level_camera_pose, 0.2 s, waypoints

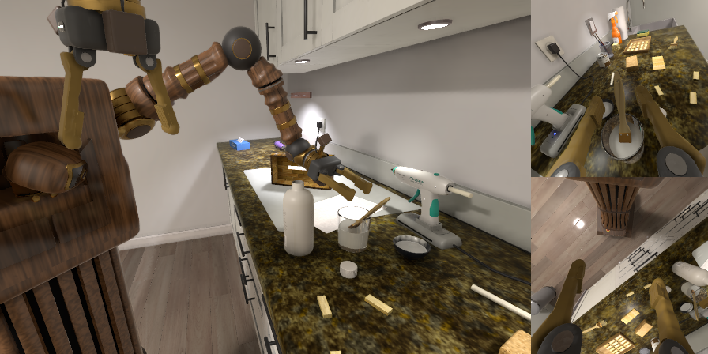R -172 32 320, -11 99 10, 67 0 74, 100. L 203 218 567, 56 31 -77, -81 -1 -59, 50. Camera 378, -1 30 95, 100 4 0
R457508330489599510567500574100 L551555392556531423419499441050

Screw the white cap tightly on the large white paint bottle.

R464519339481592533586499551100 L545544386560560447434499424054
